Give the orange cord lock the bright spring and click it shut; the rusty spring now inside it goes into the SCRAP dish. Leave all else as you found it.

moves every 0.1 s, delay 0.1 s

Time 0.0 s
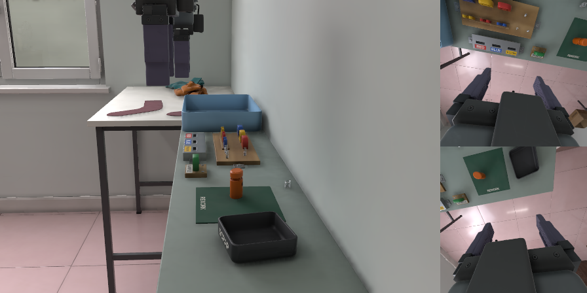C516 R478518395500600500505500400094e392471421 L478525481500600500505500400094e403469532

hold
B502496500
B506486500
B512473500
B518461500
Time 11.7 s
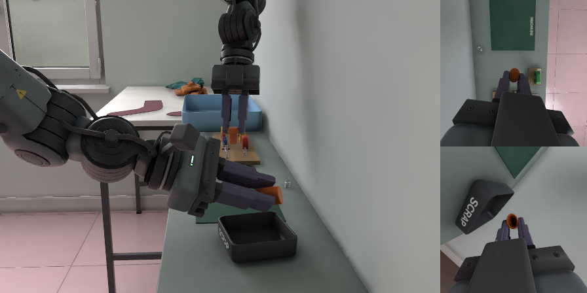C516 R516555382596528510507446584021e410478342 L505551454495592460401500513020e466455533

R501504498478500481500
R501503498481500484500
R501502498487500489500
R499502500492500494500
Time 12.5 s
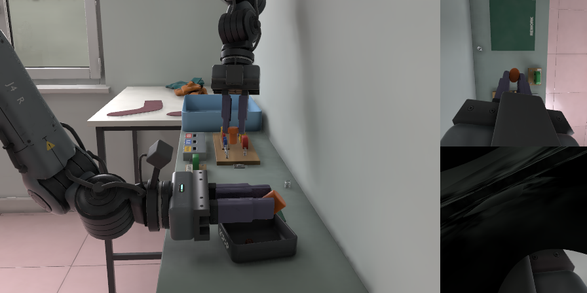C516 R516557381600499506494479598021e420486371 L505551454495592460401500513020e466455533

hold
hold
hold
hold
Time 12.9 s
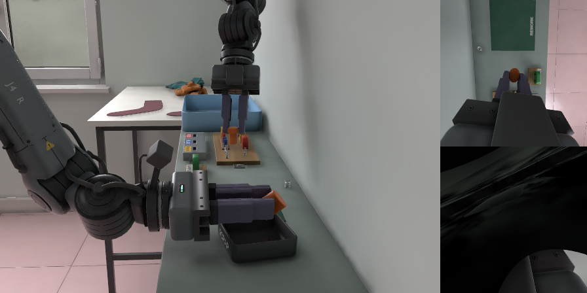C516 R516557381600499506494479598021e420486371 L505551454495592460401500513020e466455533

hold
hold
hold
hold
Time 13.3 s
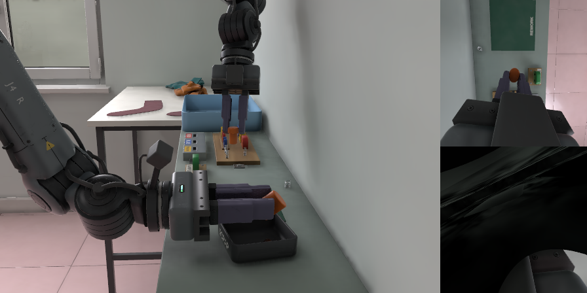C516 R516557381600499506494479598021e420486371 L505551454495592460401500513020e466455533

hold
R501499500503500502500
R501498500507501505500
R500498500513501511500
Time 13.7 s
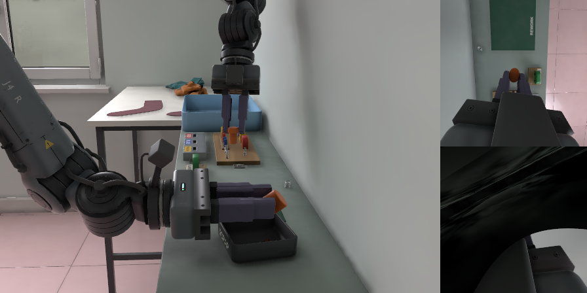C516 R516556381600501505495476597021e419485369 L505551454495592460401500513020e466455533

R499498503520500517500
R498497503525500522500
R499495505528500524500
R500494506530500525500
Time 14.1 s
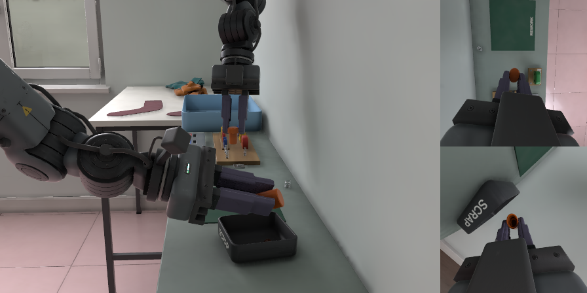C516 R515555382594532510511443581021e411478343 L505551453495591460401500513020e466455533

R500494505530500526500
R500494504529500526500
R500495504529501525500
R500497508529503525500
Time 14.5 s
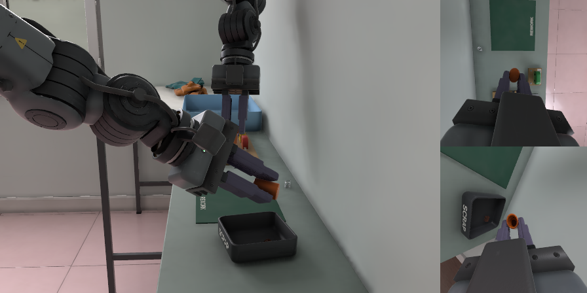C516 R515553384576558529539423550021e413468327 L505551453495591460401500513020e466455533

R498500514528505526500
R496504524525509527500
R494509533523512528500
R492513541521515529500
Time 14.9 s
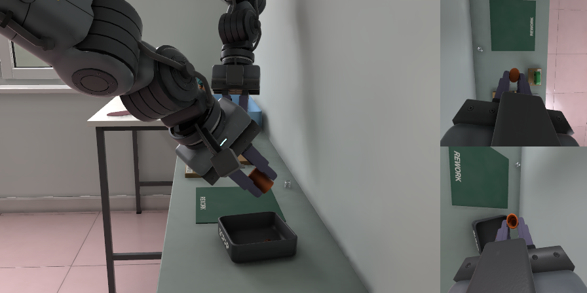C516 R513555394554571546574435514021e419468327 L505551453495592460401500513020e466455533

R491515545519517530500
R490516546517517530500
R490517544517516529500
R492516537514514525500
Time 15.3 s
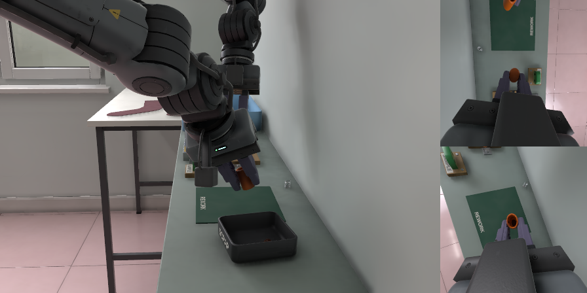C516 R508561411534577553594470483021e423475338 L505551454495592460401500513020e466455533

R493515530511511520500
R496514519507507513500
R498512509504503506500
R500509502502501502500
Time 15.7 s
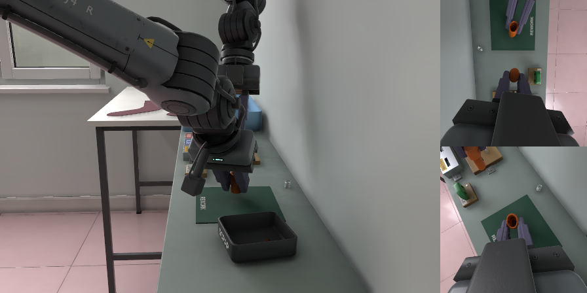C516 R506568422522577560594499467021e430480351 L505551454495592460401500513020e466455533

R500506500500501501516
hold
R500500500
hold
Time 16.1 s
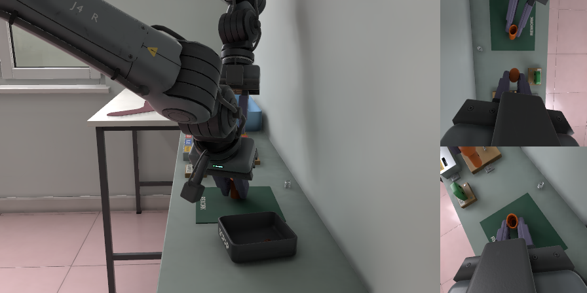C516 R506570423521577560594500466021e431480353 L505551454495592460401500513020e466455533

hold
hold
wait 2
R499497499
R499493498
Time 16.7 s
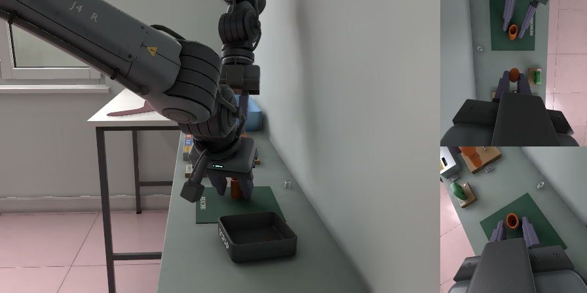C516 R506570423522577560594500466037e431480353 L505551454495592460401500513020e466455533

R499487495500501500500
R500482495500502500493
R503483498499507501500
R508486501499513502500
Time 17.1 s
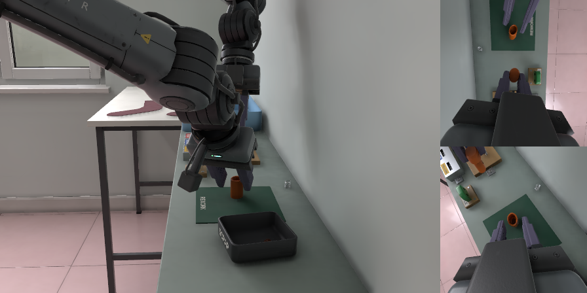C516 R506563421523577559593500463037e427479349 L505551453495591460401500513020e466455533

R512492507499518503500
R517498510498523503500
R519501513497526503500
R519503514496526504500
